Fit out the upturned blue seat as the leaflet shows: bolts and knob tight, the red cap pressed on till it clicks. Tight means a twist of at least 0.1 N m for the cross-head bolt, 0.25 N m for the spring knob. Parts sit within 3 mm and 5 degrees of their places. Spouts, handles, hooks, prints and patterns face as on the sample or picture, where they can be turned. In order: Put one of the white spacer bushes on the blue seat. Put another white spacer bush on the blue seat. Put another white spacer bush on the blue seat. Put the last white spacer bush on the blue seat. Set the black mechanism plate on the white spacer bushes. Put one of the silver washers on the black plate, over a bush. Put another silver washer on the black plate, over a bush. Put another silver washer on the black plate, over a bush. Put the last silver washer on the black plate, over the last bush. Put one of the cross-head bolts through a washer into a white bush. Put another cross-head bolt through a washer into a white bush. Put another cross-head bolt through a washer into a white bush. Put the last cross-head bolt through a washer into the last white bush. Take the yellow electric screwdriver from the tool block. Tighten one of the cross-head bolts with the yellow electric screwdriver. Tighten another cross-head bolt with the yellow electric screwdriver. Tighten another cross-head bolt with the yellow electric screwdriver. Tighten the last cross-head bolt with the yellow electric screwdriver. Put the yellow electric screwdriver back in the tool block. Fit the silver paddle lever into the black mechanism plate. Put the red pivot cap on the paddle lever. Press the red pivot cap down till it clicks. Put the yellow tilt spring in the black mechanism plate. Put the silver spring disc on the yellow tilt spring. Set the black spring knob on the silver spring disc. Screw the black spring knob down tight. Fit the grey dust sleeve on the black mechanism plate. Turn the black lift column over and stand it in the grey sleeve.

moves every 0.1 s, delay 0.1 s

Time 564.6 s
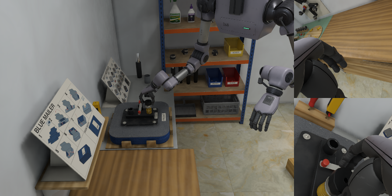C531 R485734619501600501405500530054t515512624i524581625m505581625r489540566l473538559e577672654 L610682482500600500574500567060t515491625i524415626m505415625r486415622l464415610e690663541

R501499500499445500500
R501499500498447500500
R501499501498447499500
R501500502499447499500
R501499501499448500500
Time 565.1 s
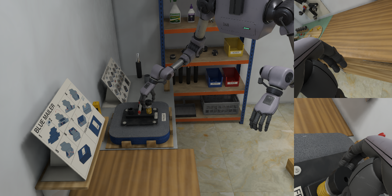C531 R486735619500600501423501436054t515512624i524581625m505581625r489540566l473538559e570665676 L610682482500600500574500567060t515491625i524415626m505415625r486415622l464415610e690663541

R501499501499448499500
R500499501499448498500
R499498501499446498500
R499498501499445499500
R499498501499444499500
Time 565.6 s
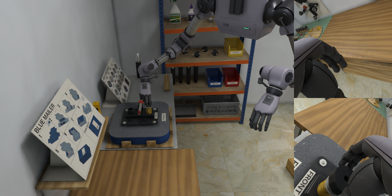C531 R486735620499600501509501400054t515512624i524581625m505581625r489540566l473538559e549658677 L610682482500600500574500567060t515491625i524415626m505415625r486415622l464415610e690664542

R499498501500444498500
R499499500501445498500
R499499500501446499500
R499499500501446499500
R499498500501451499500
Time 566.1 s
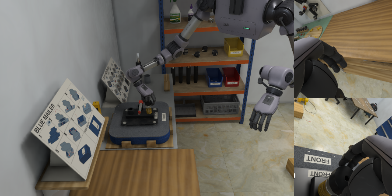C531 R486735621499600500590501456054t515512624i524581625m505581625r489540566l473538559e533657650 L610682482500600500574500567060t515491625i524415626m505415625r486415622l464415610e690664542

R499498499501459499500
R500499499501471499500
R500500499501484499500
R500500500501492500500
hold
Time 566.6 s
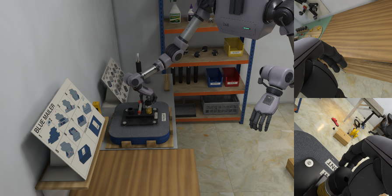C531 R485734621500600499598500518054t515512624i524581625m505581625r489540566l473538559e531655632 L610682482500600500574500567060t515491625i524415626m505415625r486415622l464415610e690664542

hold
hold
Rt500502500i500498500m500498500
Rt500505500i500495500m500495500
R500500500500501500500
R500500500500502500500t500505500i500495500m500495500
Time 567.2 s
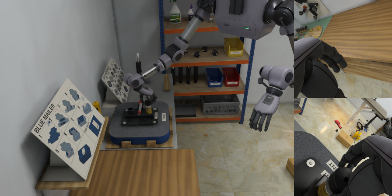C531 R485734621500600500598500521051t515514624i523579625m505579625r489540566l473538559e531655632 L610682482500600500574500567060t515491625i524415626m505415625r486415622l464415610e690664541

R500499500500507500500t500504500i500495500m500495500
R500499500500513500500t500504500i500495500m500498500
R501500500500523500500t500499500i500495500m500501500
R501500500500534500500t501506499i500498500m500496499
R501500500500543500500t502518496i499493498m500490497r500501498l500500498
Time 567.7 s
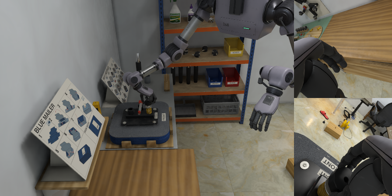C531 R486734621500600501600500494043t515517624i523573626m505576626r489540566l473538559e531655636 L610682482500600500574500567060t515491625i524415626m505415625r486415622l464415610e690663541

R501500499499549500500t503529492i499488497m500485495r500500497
R501500499499552500500t503530491i499485496m500484495l500500497
R501500498499554500500t503530491i499484496m500483495r500500497
R501500498499553500500r500500497l500500498
R500500498499554501500m500483495l500500498
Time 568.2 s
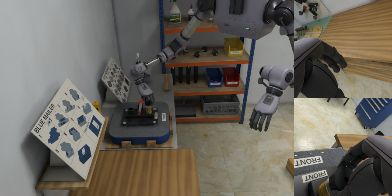C531 R486734620501600501555501417038t515520624i523572625m505575625r489540562l473538556e538658662 L610682482500600501574500567060t515491625i524415626m505415625r486415622l464415610e690663541

R499500497499554501500r500500497l500500498
R499500498499554501500
R499500498499553501500t502530491r500501497l500501498
R498500498500551501500
R498500498500551501500
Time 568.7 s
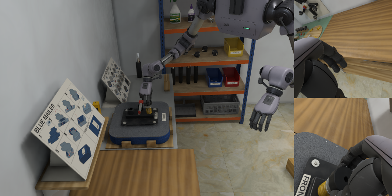C531 R487734619501600500470501405038t515520624i523572625m505574625r488540558l473538553e557659682 L610682482500600501574500567060t515491625i524415626m505415625r486415622l464415610e690663541

R497500498500550501500r500501499l500501498
R497500499500551501500
R497500499501553501500
R497500500501553501500
R497500500501554501500
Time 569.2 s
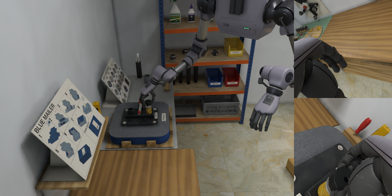C531 R486735618501600499402501478038t515520624i523572625m505574625r488542556l472540551e575668669 L610682482500600500574500567060t515491625i524415626m505415625r486415622l464415610e690664542

R496500501501553500500
R497500502501553500500
R497500502501554500500
R498500502501554500500
R498500503501553500500
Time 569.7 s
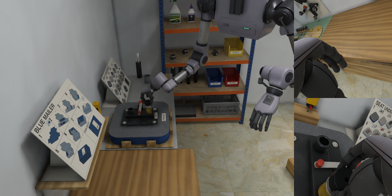C531 R484735619500600499428501569038t514520624i523571625m505574625r488542556l472540551e573672646 L610682482500600500574500567060t515491625i524415626m505415625r486415622l464415610e690664542

R499500503501554499500
R499500503501554499500
R500500503501553499500
R501500503500546499500
R501500502500538498500
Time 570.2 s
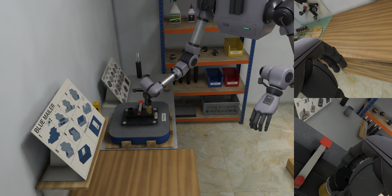C531 R484735620498600500517500599038t513520624i523571625m505575625r488542556l472540551e553666629 L610682482500600500574500567060t515491625i524415626m505415625r486415622l464415610e690664542

R501499501500524498500
Rt505529492i499487497m500484495r500501499l500501500
Rt504522495i499491498m500488496
hold
Rt502520496m500489497
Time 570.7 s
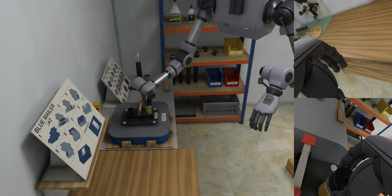C531 R484735620500600500544500590038t515520624i523572625m505574625r488543556l472540551e545662626 L610682482500600500574500567060t515491625i524415626m505415625r486415622l464415610e690664541

R500500500500501500500t501509499i500496499m500495499
R500500500500502500500t499500500i500501500m500501500
R500500500500500500500t500500499
R500500500500497500500t500500499i500501500m500501500
R500500500500488500500t501500500
R500500499500477500500t500498500i500502500m500502500
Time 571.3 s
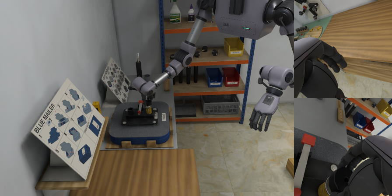C531 R484735620500600500544500590042t514517624i523573625m505576626r488543555l472540551e545662626 L610682482500600500574500567060t515491625i524415626m505415625r486415622l464415610e690664541

R500500498500464500500t500494500i501505500m500506500r500499502l500499502
R500501498500453500500t500493500i501507500m500507500r500498506l501498505
R501501498500448500500t500496500m500504499r500497507l501497505
R501500499500445501500t500499500m500500499r500498506l500498505
R501500498500445501500t500501500m500499500r500499505l500499504
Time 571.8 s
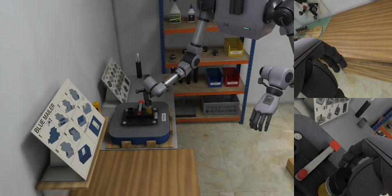C531 R484735620501600500476500597055t515511624i524580625m505583625r489541561l473538555e560669633 L610682482500600500574500567060t515491625i524415626m505415625r486415622l464415610e690664541

R501500499500445501500r500500503l500500503
R501500499499445501500
R502500499499445500500
R502500499499445500500r500500501
R501499499499445500500
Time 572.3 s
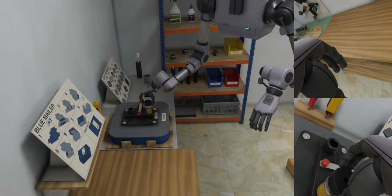C531 R485735619501600501405501531054t515512624i524581625m505582625r489540565l473537559e576672654 L610682482500600501574500567060t515491625i524415626m505415625r486415622l464415610e690663541

R502499501499446500500
R502499501498445500500
R501500501498446500500
R501499501499447500500
R500499501499447499500
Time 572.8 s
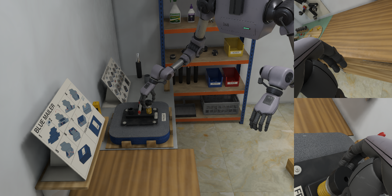C531 R486735619500600501423501436054t515512624i524581625m505582625r489540566l473537559e570665676 L610682482500600501574500567060t515491625i524415626m505415625r486415622l464415610e690663541

R500499501499448499500
R500498502499446499500
R500498501499445498500
R499498501499446498500
R499498501499445499500
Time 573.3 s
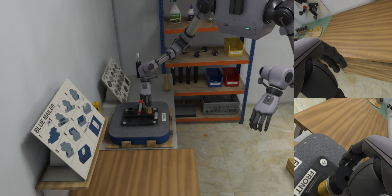C531 R486735620499600501510502401054t515512624i524581625m505582625r489540566l473537559e549658677 L610682482500600500574500567060t515491625i524415626m505415625r486415622l464415610e690664542

R499499501500446499500
R499499500501446498500
R498499500501446498500
R499499500501445499500
R499498499501451499500
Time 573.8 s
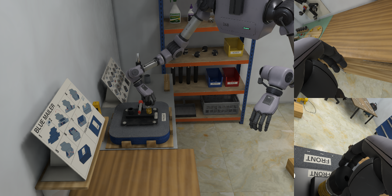C531 R486735621499600500585501447054t515512624i524581625m505582625r489540566l473537559e533657649 L610682482500600500574500567060t515491625i524415626m505415625r486415622l464415610e690664542

R499498499501459499500
R499499500501472499500
R500499500501483500500
R500499500501492500500
hold
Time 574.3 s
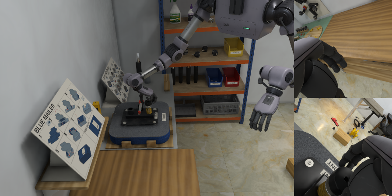C531 R485735621500600499598500518054t515512624i524581625m505582625r489540566l473537559e531655632 L610682482500600500574500567060t515491625i524415626m505415625r486415622l464415610e690664542

hold
hold
Rt500501500
Rt500504500i500496500m500496500
Rt500505500i500495500m500495500
R500500500500501500500t500505500i500495500m500495500
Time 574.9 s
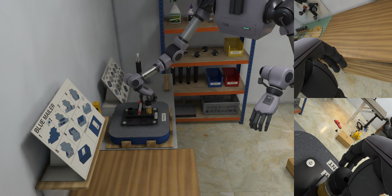C531 R485734621500600500598500521053t515513624i524580625m505581625r489540566l473537559e531655632 L610682482500600500574500567060t515491625i524415626m505415625r486415622l464415610e690664541

R500500500500502500500t500504500i500495500m500495500
R500500500500506500500t500504500i500496500m500495500
R500500500500513500500t500499500i500496500m500499500
R501500500500524500500t500504500i500499500m500497499
R501500500500534500500t501516498i500493499m500492498r500501498l500500499
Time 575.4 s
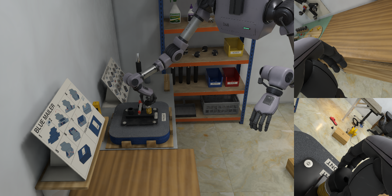C531 R485734621500600500599500510042t515517624i523574625m505576626r489540566l473537559e531655633 L610682482500600500574500567060t515491625i524415626m505415625r486415622l464415610e690664541

R501501500500543500500t502528493i499487497m500486495r500500497l500500497
R501501499500550500500t503530492i499485497m500484495r500500497
R502500499499552500500t503530491i499483496m500482494r500500497
R501500498499553501500r500500497l500500498
R501500498499555501500m500482495r500500497l500500498
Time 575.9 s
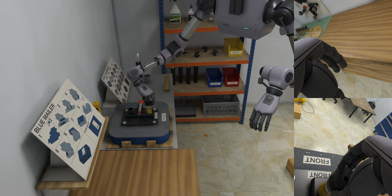C531 R486735621500600501577501437038t514520624i523572625m505575625r489540563l473537556e535658656 L610682482500600501574500567060t515491625i524415626m505415625r486415622l464415610e690663541

R500500498499553500500i499484496r500500497l500500498
R499500498499553500500m500483495r500501497l500501498
R499500498499554501500
R499500498499552502500
R498500498500551501500t503531491r500501498l500501498
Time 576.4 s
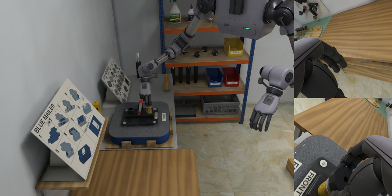C531 R487735620501600501489501401038t515520624i523572625m505574625r488541558l473538553e552658680 L610682482500600501574500567060t515491625i524415626m505415625r486415622l464415610e690663541

R498500498500550501500
R498500498500552501500
R497500499500552501500
R497500499501552501500i499485496r500501499l500501499
R497500499501554501500
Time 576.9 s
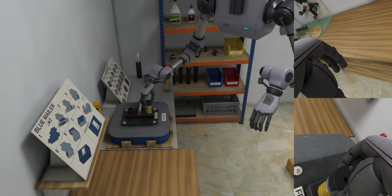C531 R486735619501600499413501450038t515519624i523572625m505574625r488542556l472539551e573666674 L610682482500600500574500567060t515491625i524415626m505415625r486415622l464415610e690664542

R497500500501554501500
R497500501501554501500
R497500501501554500500
R497500502501554500500
R497500502501554500500
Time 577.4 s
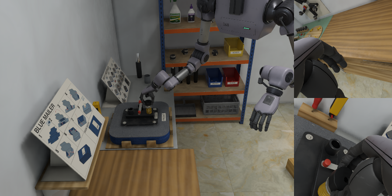C531 R485735619500600499407500536038t514520624i523572625m505574625r488543555l472540550e575672651 L610682482500600500574500567060t515491625i524415626m505415625r486415622l464415610e690664542

R498500502501554500500
R499500503501553499500
R499500503501553499500
R500500503500554499500
R500500502500547499500
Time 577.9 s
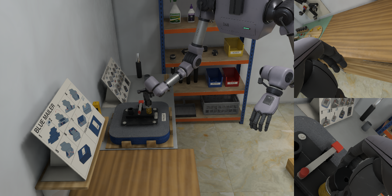C531 R484735620499600499489500599038t513520624i523571625m505574625r488543555l472540550e558668632 L610682482500600500574500567060t515491625i524415626m505415625r486415622l464415610e690664542

R500500502500537498500
R500500501500523498500t506531491
R500500501500510498500
hold
R500500500
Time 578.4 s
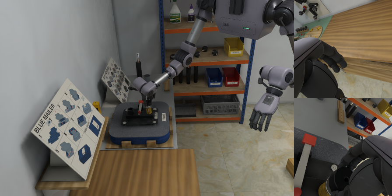C531 R484735620499600500543500590038t514520624i523571625m505574625r488543555l472540550e545662626 L610682482500600500574500567060t515491625i524415626m505415625r486415622l464415610e690664541

Rt504527492i499487497m500486495
R500500500500501500500t501512498i500495499m500494499
Rt499500500i500501500m500500501
R500500500500500500500t500499500m500501500
R500500500500497500500
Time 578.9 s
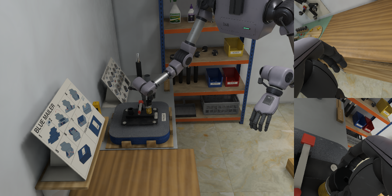C531 R484735620500600500545500589040t514519624i523573625m505575626r488543555l472540550e545662626 L610682482500600500574500567060t515491625i524415626m505415625r486415622l464415610e690664541

R500500500500488500500t501500500i500501500m500501499
R500500499500478500500t500498500i500502500m500502500
R500501498500464500500t500494500i501506500m500506500r500499502l500499502
R500501498500453500500t500493500i501507500m500506500r500499505l500499504
R501501498500448500500t500496500r500499506l500499505
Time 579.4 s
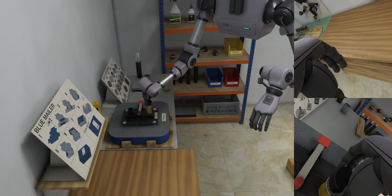C531 R484735620500600500505500600050t514514624i523577625m505580626r488542556l472539552e552666629 L610682482500600500574500567060t515491625i524415626m505415625r486415622l464415610e690664541

R501500499500445500500m500501500r500499505l500499505
R501500498500444501500t500501500m500499500r500499505l500499504
R501500499500445501500r500499504l500499504
R502500499499445501500r500499503
R502500499499446500500
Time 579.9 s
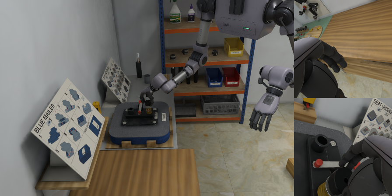C531 R484735619501600501418500558055t515512624i524581625m505582626r489541565l473538559e572672645 L610682482500600500574500567060t515491625i524415626m505415625r486415622l464415610e690664541

R502500500499445500500r500500501
R501499500499445500500
R502499500499446501500
R502499500498448500500
R502500501498448499500
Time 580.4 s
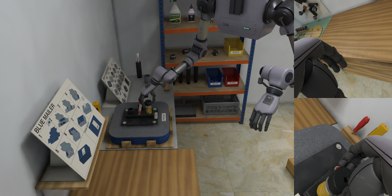C531 R486735619500600501408501462054t515512624i524581625m505582626r489540566l473538560e576669668 L610682482500600500574500567060t515491625i524415626m505415625r486415622l464415610e690663541

R500499502499449500500
R500499501499449500500
R500499501499447499500
R500499501499447498500
R500498501499447498500
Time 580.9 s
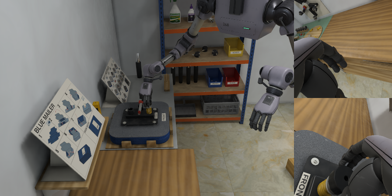C531 R486735620499600501470501405054t515512624i524581625m505582626r489540566l473538560e558660681 L610682482500600500574500567060t515491625i524415626m505415625r486415622l464415610e690664541

R500498501499445498500
R499498501499445499500
R499499501500444499500
R499499500501444499500
R499498500501445498500
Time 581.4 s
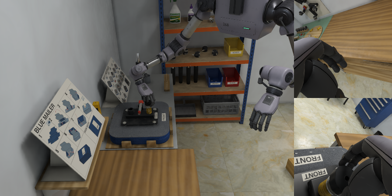C531 R486735621498600500571501430054t515512624i524581625m505582626r489540566l473538560e539658663 L610682482500600500574500567060t515491625i524415626m505415625r486415622l464415610e690664542

R499498500501446498500
R499499500501450499500
R499499499501459499500
R500499500502470499500
R499498499501482500500
